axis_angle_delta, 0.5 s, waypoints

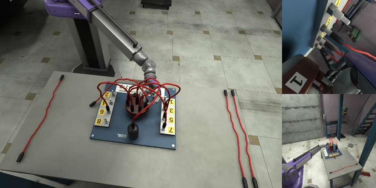R 702 636 113, 90 -43 -6, 43 90 0, 8, tips 9 35 121, 23 57 122, 5 57 123, -8 29 64, -17 31 56. Base. Camera 1147 644 823, -57 -5 -82, -12 99 2

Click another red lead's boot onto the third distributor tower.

position: 0.0 -0.1 -1.0; rotation: -0.12 0.26 0.96 3.3; gripper: 0.0; thumb: 1.7 5.4 -4.5; index: -0.5 -3.2 -1.7; middle: -0.2 -3.1 -2.1; ring: -0.1 0.1 -0.1; little: 0.1 0.0 0.1
base: 0.0 0.0 0.0
